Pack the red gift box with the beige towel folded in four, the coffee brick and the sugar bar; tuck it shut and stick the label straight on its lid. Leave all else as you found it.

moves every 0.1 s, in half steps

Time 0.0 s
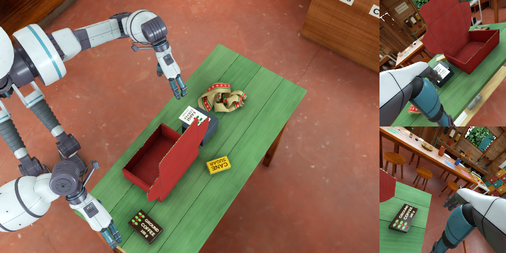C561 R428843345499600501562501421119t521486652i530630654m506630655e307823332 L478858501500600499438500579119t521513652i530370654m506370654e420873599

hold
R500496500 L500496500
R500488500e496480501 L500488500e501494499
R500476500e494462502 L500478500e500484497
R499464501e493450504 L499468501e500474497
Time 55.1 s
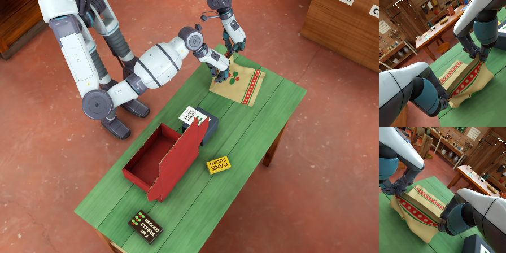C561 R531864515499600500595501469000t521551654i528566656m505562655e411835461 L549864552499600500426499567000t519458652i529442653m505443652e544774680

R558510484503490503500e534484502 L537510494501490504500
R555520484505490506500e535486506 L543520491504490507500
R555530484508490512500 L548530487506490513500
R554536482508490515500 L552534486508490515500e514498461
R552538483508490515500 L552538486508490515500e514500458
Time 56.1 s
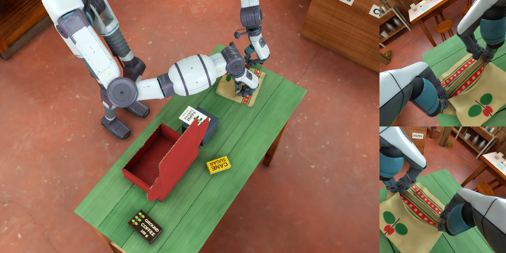C561 R557879507473596511595529484000t522551654i530566656m505562655e436827470 L571879545473596511421472554000t520458652i529442653m505443652e550776662

R533518487507500517500 L530518489507500517500
R533520487507500517500 L530518489507500517500
R533518487506500516500m501489494 L528518489506500516500
R520512493 L517512495504500510500
hold
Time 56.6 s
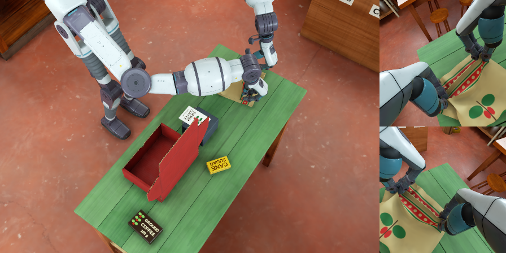C561 R564883504461591516590542487000t523552654i531566656m505559654e449823478 L577883543460590516426458553000t520458652i529442653m505443652e551778653

hold
R496498498500500500500
R499500499
hold
hold
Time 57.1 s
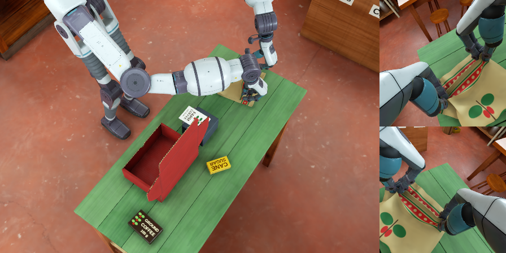C561 R563883504461591516590542487000t523552654i531566656m505559654e449823478 L577883543461591516426459553000t520458652i529442653m505443652e551778653

hold
hold
Rt502528488i498480491m502496497 Lt505476491i500513494m501503498
Rt500504497i498500498m500513501 L500500500t503495498i501492501m500486502
Rt498479500i498520501m500532502 Lt502516501i500468502m500468503
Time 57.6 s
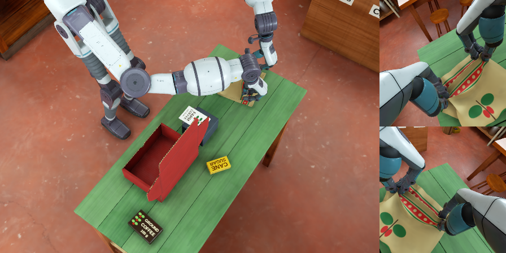C561 R563883504461591516590541487000t522552653i533568656m505565654e449823478 L577883543461591516426459553000t521456651i532438654m506435653e551778653

R500500500t498469500i497532500m500535501 Lt501525501i499464502m500464502
Rt500467501i498524499 Lt500527502i498468500m500475500
Ri499515498m501512499 Lt499514500i499484499m500487499
Lt500504500i499489499m500492500
Li499491499
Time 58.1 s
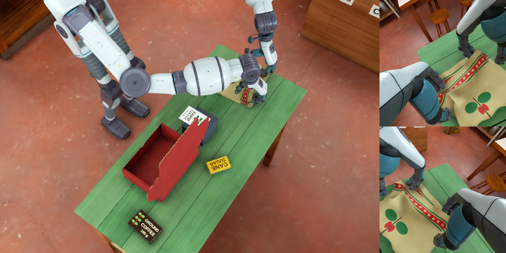C561 R563883504461591516590541487060t522518654i530598654m506598654e449823478 L577882543461591516426459553058t521483653i530404654m505403654e551778653

Lm501496500
Li500493500
Li500494501
L500504500m500497501
hold
R501498499 Li500495501
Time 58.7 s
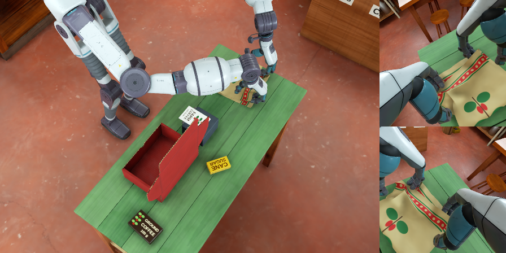C561 R563883504461591516590541487061t522517654i530598654m506598654e449823478 L577882543461591515426459553061t522482653i529401654m506400654e551778653

Lm500499501
L500504500i501495501
R503498500 L503502500m499500501e502494493
R506496498 L506500498i501496501
R513490494 L512494495
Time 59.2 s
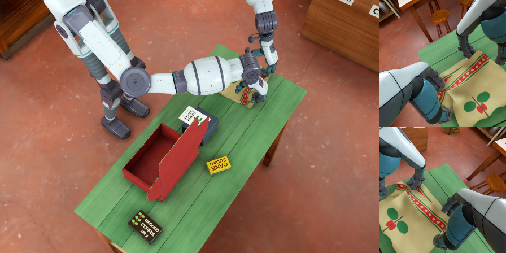C561 R564882504461591516590541487061t522517654i530598654m506598654e449822478 L577881543461591516426459553062t522482653i530400655m505400655e551777653

R520484493 L520486493m500501499
R522474489 L526474490i500499500
R518464487 L523464490i500503499
R503450479 L508456491499504499500i499504499
R483434472 L491450490497510497500
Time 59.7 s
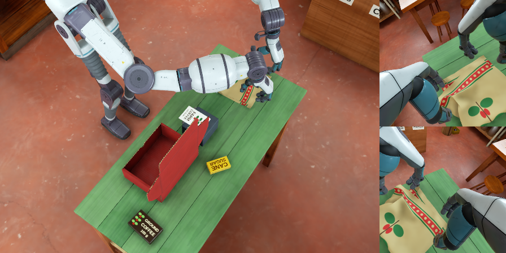C561 R568874500461591516590541487061t522517654i530598654m506598654e453817478 L582874540461591516426459554061t522482653i530400655m505401654e552775651

R464428465499500499500e468478448 L478458490493524495500e499480517
R447436464499496496500 L472476490488540495500i500501500e497490521
R431452465499494493500 L469496490485548492500e496506525
R421462468499492490500 L468504488482552492500e494514524
R411470469499492490500 L464506489482554492500e494516521
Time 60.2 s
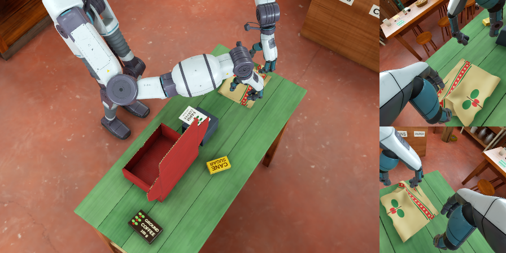C561 R553858491466593512593535489061t522517654i530598654m506598654e437816462 L575869538474595517449471581060t522482653i530402655m505401654e551774657

R410468467499492490500 L465502488482552492500
R408472469499490490500 L461506489483552493500
R410472467498490491500 L463508488483552493500
R411472466499490493500 L464508489482552492500
R411470466501490492500 L464508489482552492500
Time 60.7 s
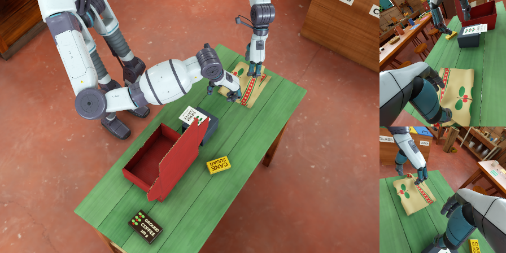C561 R529850482476597507597525497061t522517654i530598654m506598654e410817449 L566870534490599510493489599060t522482653i530402655m505401654e549779661

R410472467499492490500 L464508489483552493500e497522503
R408472469499492490500 L464506489483552493500
R410472467499490490500 L471504491486544493500
R410470467499490490500e393472472 L481504493490532495500
R411470469499492490500e388466476 L489504496496518498500
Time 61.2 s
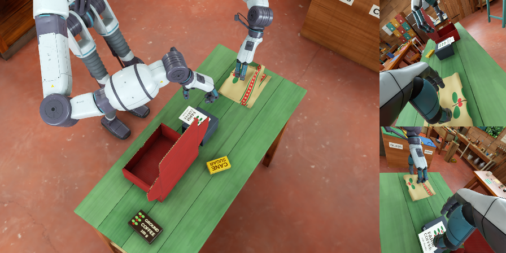C561 R505841473486599503599514505061t522517654i530598654m506598654e381813440 L558871531499600498535502594060t522482653i530402655m505401654e548785662

R410472467499492490500
R410472467499490490500
R410472467499490490500
R410472467499490490500 L500500500500500500500
R411472466499490490500
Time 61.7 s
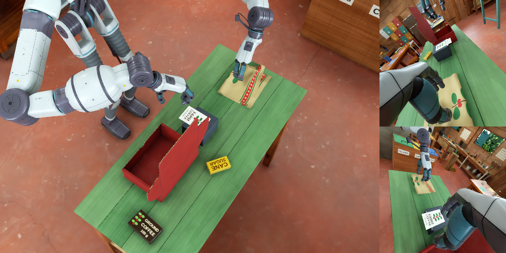C561 R481833465497600500599503513061t522517654i530598654m506598654e349801437 L558871531499600498537502593060t522482653i530402655m505401654e548786661

R431478473499494493500
R467488487
R495500497
hold
hold
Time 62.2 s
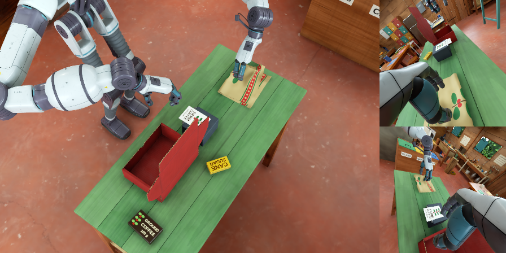C561 R473830461500600500599500516061t522517654i530598654m506598654e337794438 L558871531499600498537502593060t522482653i530402655m505401654e548786661

hold
L497498500
R494500500 L497498500
L497500500
hold
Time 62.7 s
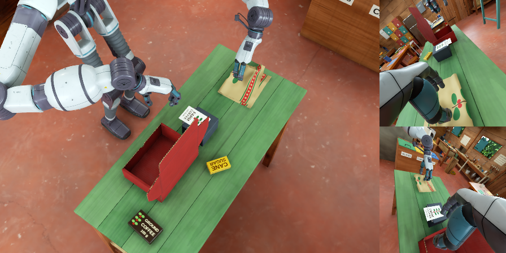C561 R472830461500600500599500516061t522517654i530598654m506598654e336794438 L557871531499600498537502593060t522482653i530402655m505401654e548786661

hold
hold
L513516494499510501500t500498500i500502500m500502500
L526532490499520501500t500496500i500504500m500505500
L529540488501522501500t500492500i500505500m500502500
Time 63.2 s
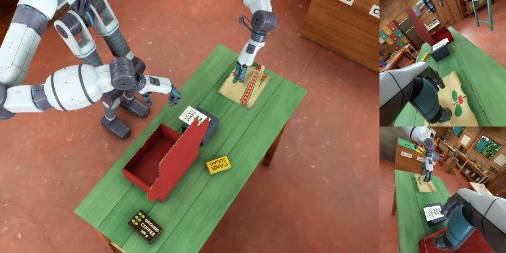C561 R472830461500600500599500516061t522517654i530598654m506598654e336794438 L561876530498600497546503589055t522480653i530404655m506404654e548789658

L529536488501520499500t499500500i500501500
L520534490501514499500t500499500i500501500m500501500
L510532496500508500500t500501500e500514476
L504528499
L503524500
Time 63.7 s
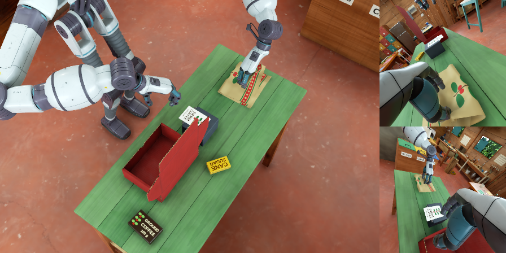C561 R472830461500600500599500516061t522517654i530598654m506598654e336794438 L565884528498600498554503584052t521478653i530406655m506406654e548795650

L500518500
hold
hold
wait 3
Lt500497500i500504500m500503500
Lt500495500i500505500m500505500
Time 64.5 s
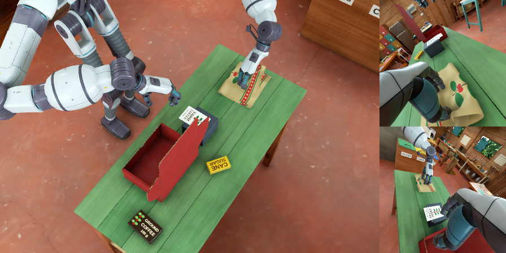C561 R472830461500600500599500516061t522517654i530598654m506598654e336794438 L565885528499600498554502584051t522478653i530407655m506406654e548795649

Li500505500
Li500505500m500505500
Lt500496500i500505500m500505500
Lt500496500i500505500
Lt500495500i500505500m500505500
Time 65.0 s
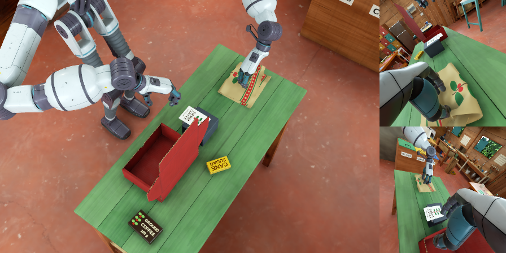C561 R472830461500600500599500516061t522517654i530598654m506598654e336794438 L565885528499600498554502584039t522474653i530415655m506414654e548795649

Lt500495500i500505500m500505500
Lt500495500i500505500
Lt500494500i500505500m500505500
Lt500494500i500506500m500505500
Lt500494500i500506500
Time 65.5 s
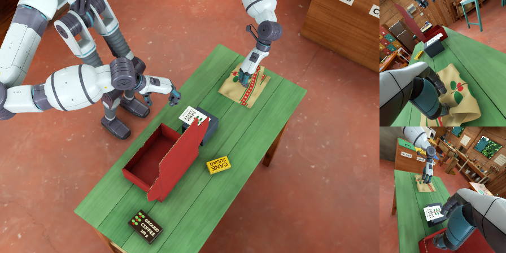C561 R472830461500600500599500516061t522517654i530598654m506598654e336794438 L565885528499600498554502584026t521469654i529423655m506421654e548795649

Lt500494500i500506500m500505500
Lt500493499i500506499m500505500
Lt500493499i500507499m500505500
Lt500494500i500506500m500505500
Lt500495500i500505500m500505500
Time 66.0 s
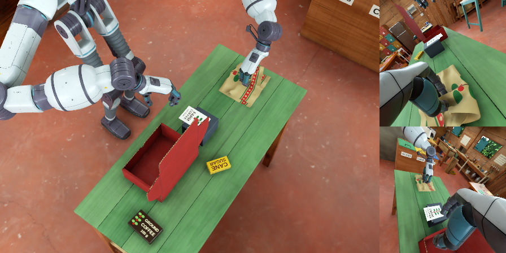C561 R472830461500600500599500516061t522517654i530598654m506598654e336794438 L565885527499600498554503584010t521461653i529431655m506429654e548796649

Lt500495500i500506500m500505500
Lt500494500i500507499m500505500
Lt500494500m500505500
Lt500494500m500505500
Lt500492499m500505500
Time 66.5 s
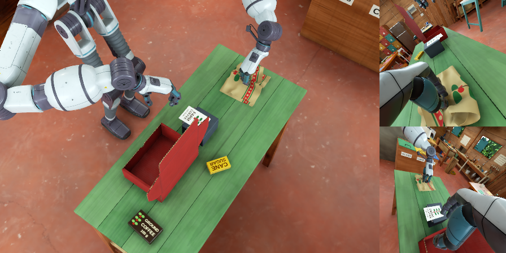C561 R472830461500600500599500516061t522517654i530598654m506598654e336794438 L565885527498600498554503584000t521456654i530436655m506435655e548796649

Lt501491497i500506498m500502499
Lt502479493i499515495m501506497
Lt504468487i499523490m501510494
Lt504465485i498525489m501511494
hold
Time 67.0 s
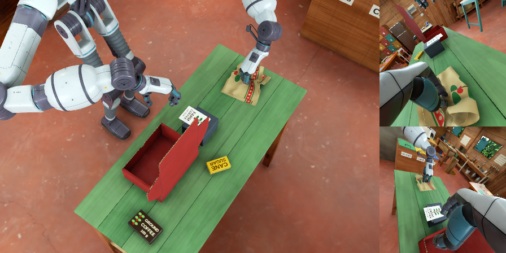C561 R472830461500600500599500516061t522517654i530598654m506598654e336794438 L565885528498600498554503584000t521454654i529436655m506440653e548796649

hold
Lm501507496
hold
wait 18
L500490500
L500478500
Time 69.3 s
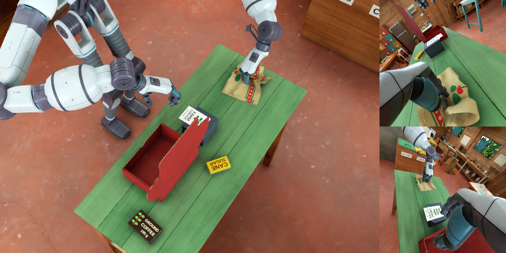C561 R472830461500600500599500516061t522517654i530598654m506598654e336794438 L565885528498600498554503584000t521453654i531438655m506440653e548795650

L500470500
L499470501
L500470500
L501472499e504480504
L500472500
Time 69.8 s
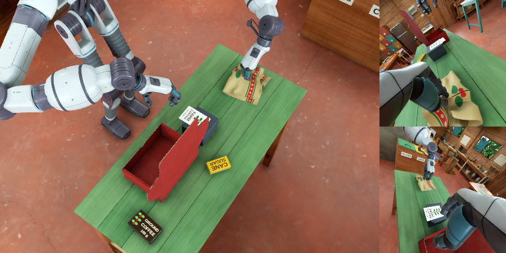C561 R472830461500600500599500516061t522517654i530598654m506598654e336794438 L565877528499600498554503584000t521453654i531438655m506440653e549791651

L500474500
L500484500
hold
hold
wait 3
L501502499
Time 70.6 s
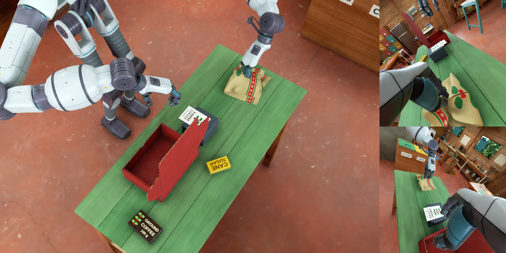C561 R472830461500600500599500516061t522517654i530598654m506598654e336794438 L565873528498600498554503584000t521453654i531438655m506440653e549790652

hold
hold
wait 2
L503500500
L512504495500506500500
L523506490500512500500
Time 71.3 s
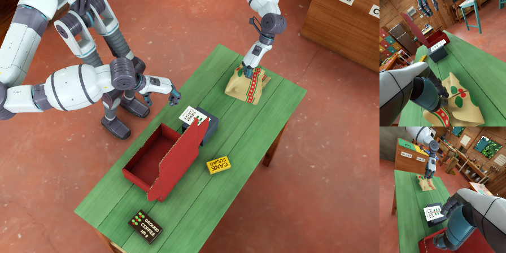C561 R472830461500600500599500516061t522517654i530598654m506598654e336794438 L566874527498600498557503582000t521453654i531438655m506440653e549790651

L526510487501514499500
L523512487501512499500
L515518492
L507522496
L501526499
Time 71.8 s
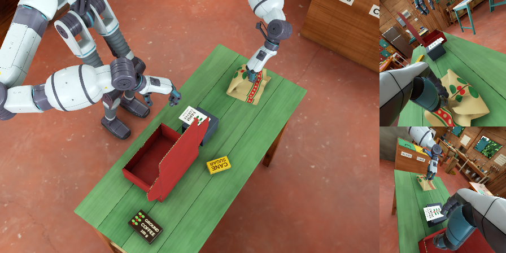C561 R472830461500600500599500516061t522517654i530598654m506598654e336794438 L571878525498600498562502578000t521453654i531438655m506440653e549794643

L501526501e499506493
L501518501
L500504500500502500500
hold
hold
hold
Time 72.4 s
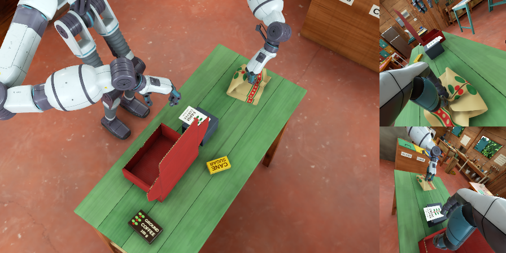C561 R472830461500600500599500516061t522517654i530598654m506598654e336794438 L571881525499600498563502578000t521453654i531438655m506440653e549795642

Lt504467486i497521490
Lt503481492i498508496m500496500
Lt501510499i499483501m500478502
Lt501530501i499465500m500464503
Lt501536501m500471501
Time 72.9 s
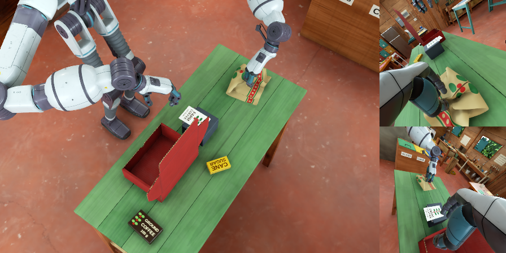C561 R472830461500600500599500516061t522517654i530598654m506598654e336794438 L571881525499600498563502578034t522469654i530415656m506413655e549795642

Lt500524500m500484500
Li500491499m500491499
Lt500501500
hold
hold
hold
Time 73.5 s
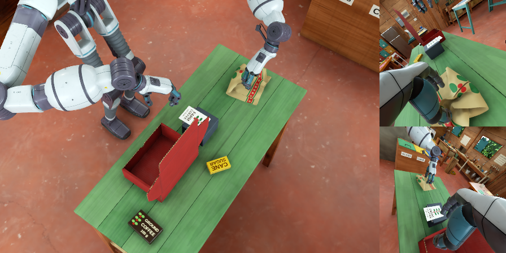C561 R472830461500600500599500516061t522517654i530598654m506598654e336794438 L571881525499600498563502578064t521485654i530400655m506400654e549795642

hold
hold
hold
L500498500
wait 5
L500498500
hold
hold
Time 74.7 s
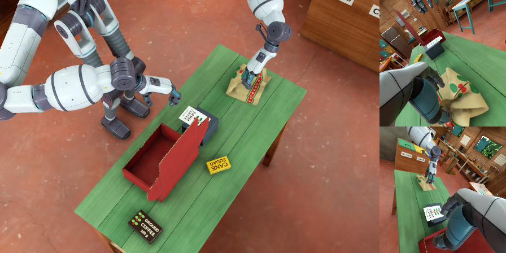C561 R472830461500600500599500516061t522517654i530598654m506598654e336794438 L571881525499600498563502578064t521485654i530400655m506400654e549795642

hold
hold
hold
L500498500
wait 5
R534516515500506500500t500506500i500497500m500497500 L501470501500476500500t500495500i500504500m500503500
